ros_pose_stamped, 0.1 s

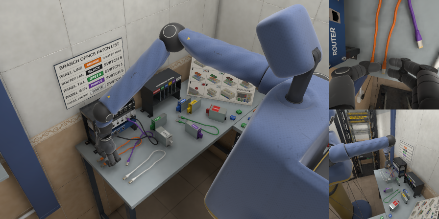R 737 218 30, 11 2 -99, -99 -11 -11, 16, tips 0 -19 158, 15 20 160, -15 19 160. Base. Camera -125 637 1205, 54 -51 -67, -69 -73 1
pose: {position: {x: 0.7365, y: 0.2179, z: 0.0299}, orientation: {x: -0.743, y: 0.667, z: -0.035, w: 0.043}}
gripper: {position: 0.0163}
thumb: {thumb_x: 0.0000, thumb_y: -0.0194, thumb_z: 0.1579}
index: {index_x: 0.0152, index_y: 0.0197, index_z: 0.1595}
middle: {middle_x: -0.0152, middle_y: 0.0190, middle_z: 0.1598}
base: {forward: 0.0000, left: 0.0000, turn_left: 0.000}

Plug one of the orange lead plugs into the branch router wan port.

pose: {position: {x: 0.7365, y: 0.2179, z: 0.0146}, orientation: {x: -0.743, y: 0.667, z: -0.036, w: 0.044}}
gripper: {position: 0.0117}
thumb: {thumb_x: 0.0000, thumb_y: -0.0164, thumb_z: 0.1569}
index: {index_x: 0.0152, index_y: 0.0167, index_z: 0.1585}
middle: {middle_x: -0.0152, middle_y: 0.0159, middle_z: 0.1588}
